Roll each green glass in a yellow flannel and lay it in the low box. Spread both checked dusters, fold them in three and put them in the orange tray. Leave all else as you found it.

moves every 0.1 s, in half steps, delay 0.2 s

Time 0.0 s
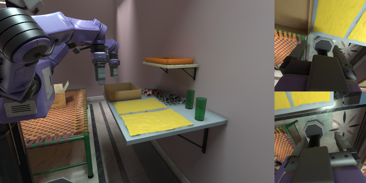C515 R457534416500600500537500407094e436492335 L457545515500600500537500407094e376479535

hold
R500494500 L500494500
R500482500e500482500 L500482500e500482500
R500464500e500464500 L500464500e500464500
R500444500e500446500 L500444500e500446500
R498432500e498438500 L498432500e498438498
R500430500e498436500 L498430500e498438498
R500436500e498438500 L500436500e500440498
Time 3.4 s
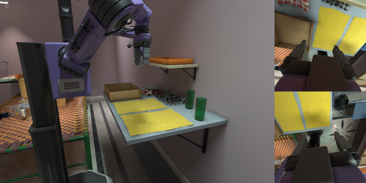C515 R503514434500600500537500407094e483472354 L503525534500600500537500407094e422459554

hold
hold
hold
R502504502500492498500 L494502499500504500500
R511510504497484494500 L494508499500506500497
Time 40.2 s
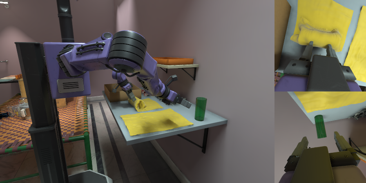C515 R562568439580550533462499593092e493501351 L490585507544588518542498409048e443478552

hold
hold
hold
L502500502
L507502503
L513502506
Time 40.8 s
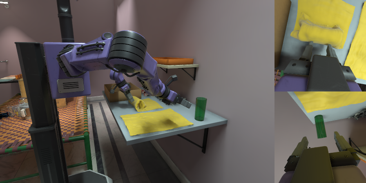C515 R562568439580550533462499593092e493501351 L488586506544588518542498409048e443478552

L516502507
L516502507
L514502508e498508509
L520498510
L527494513
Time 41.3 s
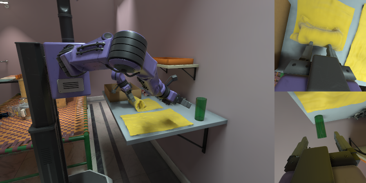C515 R562568439580550533462499593092e493501351 L491586507544588518542498409048e443478552

L534490516
L537490515
L537490515
L537490515
L535490516
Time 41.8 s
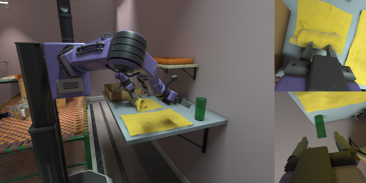C515 R562568439580550533462499593092e493501351 L497585510544588518542498409048e442479553

L535490516
L535492516
L535494516
L535496516e501510506
L535498516
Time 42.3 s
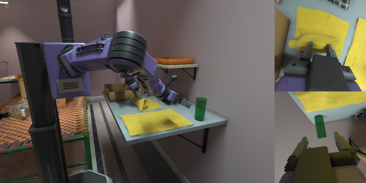C515 R562568439580550533462499593092e493501351 L504583513544588518542498409048e442478553

L536502518
L538504517
L536508518
L534510516
L525504512
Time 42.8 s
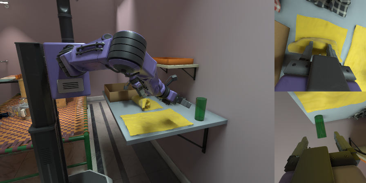C515 R562568439580550533462499593092e493501351 L512582516544588518542497409048e443480554

L513492506
L502480502
L493472497
L476474490
L460480483e485482507
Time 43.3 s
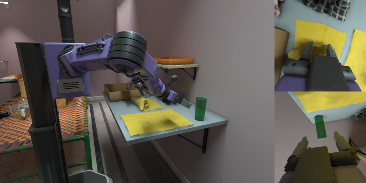C515 R562568439580550533462499593092e493501351 L515580518544588518542497409048e443480553

Re500506500 L449488479
L449492477
L463496485
hold
hold
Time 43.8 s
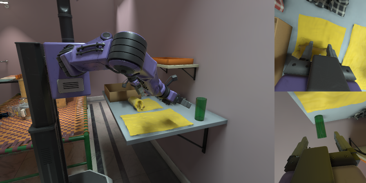C515 R562568439580550533462500593092e493502351 L506578514544588518542497409048e440476554

hold
L500502500
hold
hold
hold
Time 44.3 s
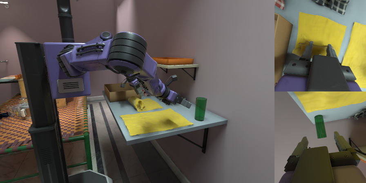C515 R562568439580550533462499593092e493502351 L505578514544588518542498409048e440476554

hold
L484496493
L467492486
L447490475
L436494471
L433518470e505498493
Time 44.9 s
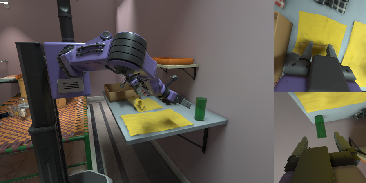C515 R562568439580550533462499593092e493502351 L502577512544588518542497409048e439474554

L440542474
L458556483
L478552492
L494536499
L502520502
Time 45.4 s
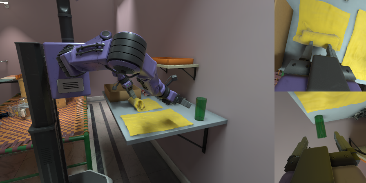C515 R562568439580550533462499593092e493502351 L491581507544588518542497409048e441475552

L511506504
L518498507
L522494510
L525492512
L525494512
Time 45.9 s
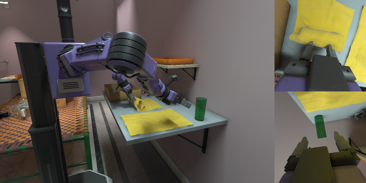C515 R562568439580550533462499593092e493502351 L492586508544588518542498409048e443478552

L525494512
L525494512
L525492512
L524492510
L524492510
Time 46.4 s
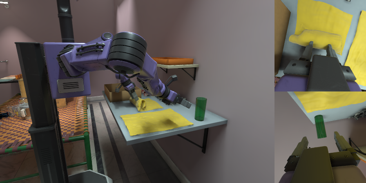C515 R562568439580550533462499593092e493502351 L497585510544588518542498409048e442478552

L524494510
L524494510
L525494512e499508506
L525496512
L525498512
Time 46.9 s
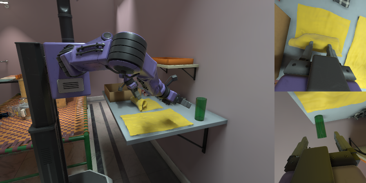C515 R562568439580550533462499593092e493502351 L502583512544588518542498409048e442477552

L522500510
L516502507
hold
hold
hold
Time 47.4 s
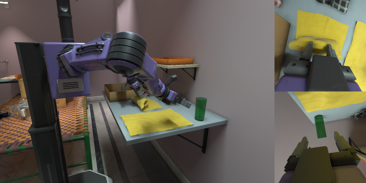C515 R562568439580550533462499593092e493502351 L506582514544588518542497409048e442478553

hold
L511502504
L520500509
L528502511
L531502513
L529504513
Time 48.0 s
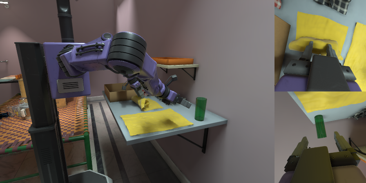C515 R562568439580550533462499593092e493502351 L508582515544588518542497409048e442479553

L529506513
L529508513
L527510513
L520510509
L509506504
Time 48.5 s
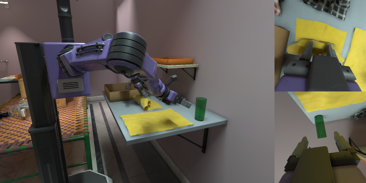C515 R562568439580550533462499593092e493502351 L514582518544588518542498409048e444480552

L502496502
L496484499
L476478490e485484507
L453480478e481480508
L434504472e489488506
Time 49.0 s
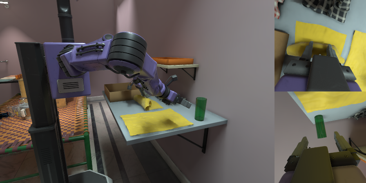C515 R562568439580550533462499593092e493502351 L516581518544588518542498409048e443479553

L431526470
L447538477
L471536487
hold
L498510498
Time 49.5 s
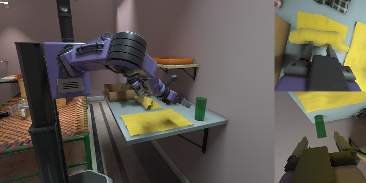C515 R562568439580550533462499593092e493501351 L505583514544588518542497409048e442478553

hold
hold
hold
hold
L509500504
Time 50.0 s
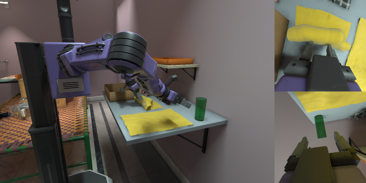C515 R562568439580550533462499593092e493501351 L504585513544588518542498409048e443480552

L518500507
L527498511
L529496513
L531492515
L531490515
L531490515
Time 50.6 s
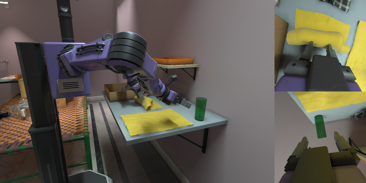C515 R562568439580550533462499593092e493501351 L507585514544588518542498409048e444480552

L531490515
L533490514e501508504
L533490514
L532492517
L532492517
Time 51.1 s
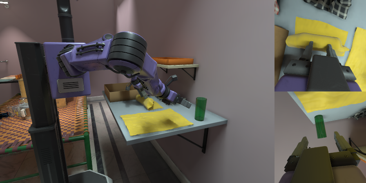C515 R562568439580550533462499593092e493502351 L514583518544588518542498409048e444481553

L532496517
L533496514
L531498515
L531500515
L531502515
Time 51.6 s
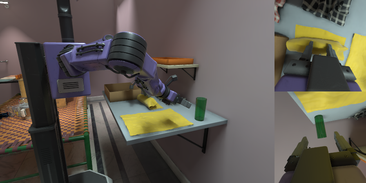C515 R562568439580550533462499593092e493502351 L521582521544588518542498409048e445482552

L533504514
L533506514
L529508515e508520501
L520506510
hold
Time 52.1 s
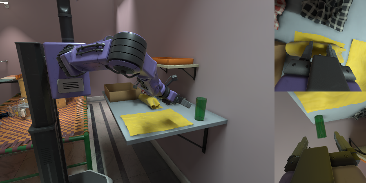C515 R562568439580550533462499593092e493502351 L528582524544588518542498409048e447485551

L504492501
L498482498
L478474490
L453476478
L436500471e483476507
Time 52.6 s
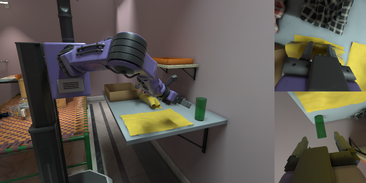C515 R562568439580550533462499593092e493502351 L529581525544588518542497409048e446485552

L431524468
L449538477
L471534487
L489522496
hold
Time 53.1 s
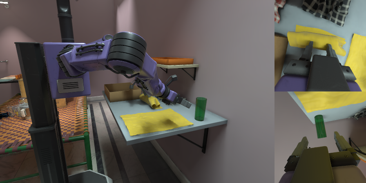C515 R562568439580550533462499593092e493502351 L518583519544588518542498409048e445482552

hold
hold
hold
hold
L506500501
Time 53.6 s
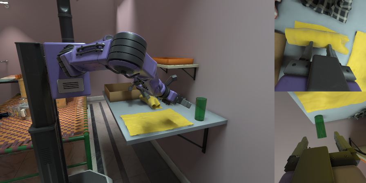C515 R562568439580550533462499593092e493502351 L517585519544588518542498409048e445483552

L511500504
L520496507
L527494511
L531492515
L531492515
L531492515
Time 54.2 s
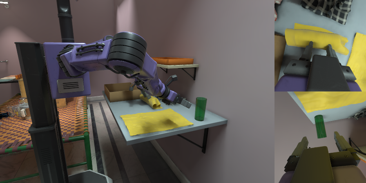C515 R562568439580550533462499593092e493502351 L520584520544588518542498409048e446483552

L531492515
L531492515e503512504
L531492515
L532494517
L534494516
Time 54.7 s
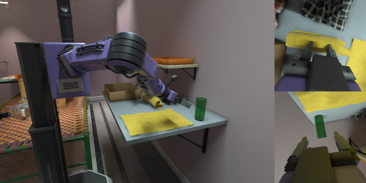C515 R562568439580550533462499593092e493502351 L527583523543588518542498409048e447485551

L533496514
L533496514
L533500514
L534502516
L533504514
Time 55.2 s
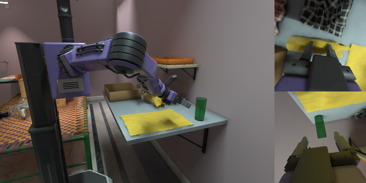C515 R562568439580550533462499593092e493502351 L533581526543588518542498409048e448487551

L531506515
L531506515
L529508515
L520508510
L511504506500500500504e503516504
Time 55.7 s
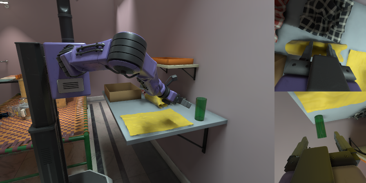C515 R562568439580550533462499593092e493502351 L540582529544588518542498409048e451491549

L502494500502506500500e497504507
L498484498506512499505
L495476497510522498500
L493472497514530499503
L489478496516538499500
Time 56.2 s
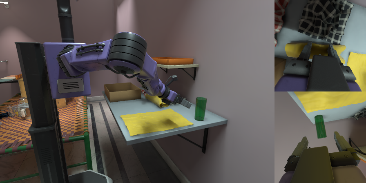C515 R562568439580550533462499593092e493502351 L542581530544588518539499408057e450491550

L487486496518542499503
L483494497520544498500e483492519
L479498498520544498503e482494522
L477498496520544498500e482494522
L475498497520542498503e480492522
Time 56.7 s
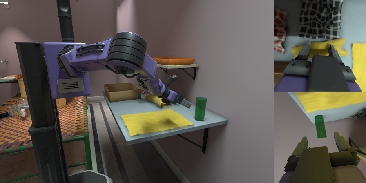C515 R562568439580550533462499593092e493502351 L539578529550585515513510401066e447488553

L477498498520542498500
L477498498520542498504
L480500500520544498500
L482500499520544500500
L486500499520544500500
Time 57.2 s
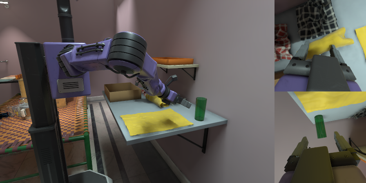C515 R562568439580550533462499593092e493502351 L535578529555583512483525405073e443486557

L491500498520544498505
L496502499520542498500e488502512
L496504499520542498503
L496510499520542500500
L498512498518544499500
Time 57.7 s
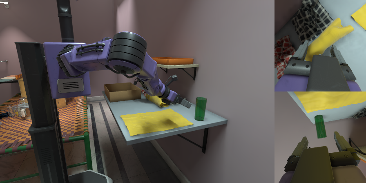C515 R562568439580550533462499593092e493502351 L532578529558581506458536417078e441485559

L498516498518544499500
L500520498518544499505
L498522498520542498500
L498524498520542498500
L500520498516536499500
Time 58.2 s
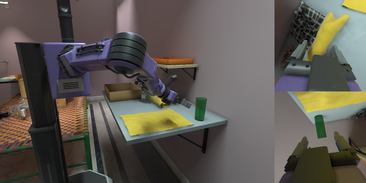C515 R562568439580550533462499593092e493502351 L532581528559581499434548442086e440486560

L500516498514528499500e504506499
L500510498508518499500
hold
hold
L500500500
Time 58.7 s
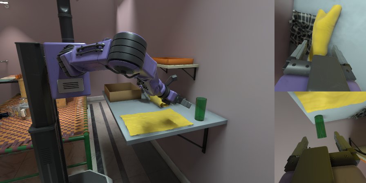C515 R562568439580550533462499593092e493502351 L532584528559581494424553463086e441488560

hold
hold
L503504504497500507503
L509506506496500511505
L518510509493500518500
L524512508490498522500
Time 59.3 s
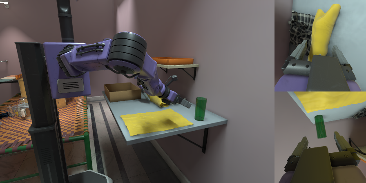C515 R562568439580550533462499593092e493502351 L532585528557582493422551463091e442487559

L521518506488500525500
L519522503487500527500
L514526501485500527500
L512526498485500527500
L509526494488500523500
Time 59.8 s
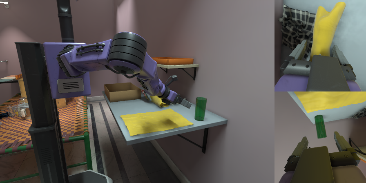C515 R562568439580550533462499593092e493502351 L536589530543589487416534459091e445495558

L507522493491500518492
L505514495494500511500
L504506497497500505492
L504500499498500502492
L502500500500500500500
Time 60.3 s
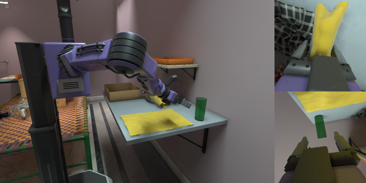C515 R562568439580550533462499593092e493502351 L538593529531593481412521457079e448503557

hold
L500500500500500500492
hold
L500500502500500500492
hold
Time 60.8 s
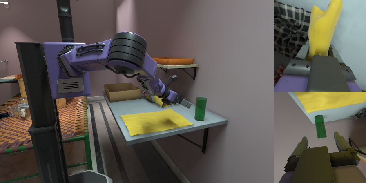C515 R562568439580550533462499593092e493502351 L538593528531593481412521457067e448503556

L500500500500500500492
hold
L500500500500500500492
hold
hold
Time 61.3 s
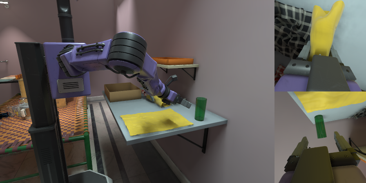C515 R562568439580550533462499593092e493502351 L538593529531593481412520457060e448503556

L496494499
L493486495
L486472490
L477460486
L468446481
L458438479498500502500
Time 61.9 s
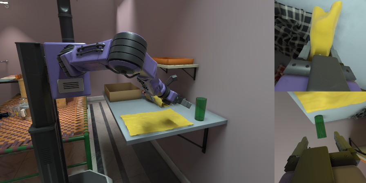C515 R562568439580550533462499593092e493502351 L537590527531593481412521457059e447500557

L449434477499500504500
L442430474
L438432475499502504500e455446523
L436432481497502505500
L423434504497504507500
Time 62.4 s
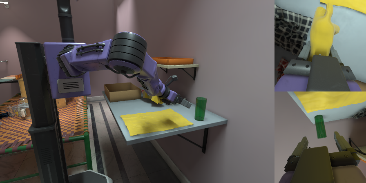C515 R562568439580550533462499593092e493502351 L527577523530593480412519457059e440488561

L415434534497506507500
L408444564497508507500
L410456586497508507500
L419476600498508509500e403518557
L429488609498506509500
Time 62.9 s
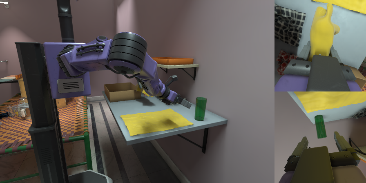C515 R562568439580550533462499593092e493502351 L510565529526594477410515460059e423481570

L434498618496506511500
L435500624496506511500
L437500630496506511500
L437500630498504511500
L440500625498504511500
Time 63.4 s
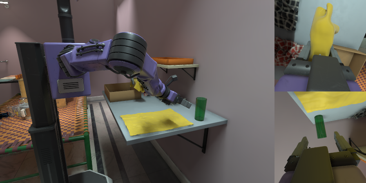C515 R562568439580550533462499593092e493502351 L496563553519595474407508464059e406487579

L445500618498504511500e458528514
L452500604498504509500
L458506593498504509500
L466524580
L470546569
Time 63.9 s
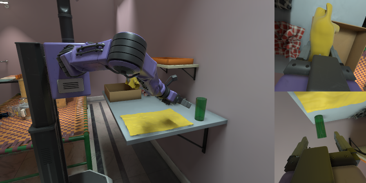C515 R562568439580550533462499593092e493502351 L486563575512595471406502466059e398492582

L477568551
L485578537
L490578520
L494570509
L494562501
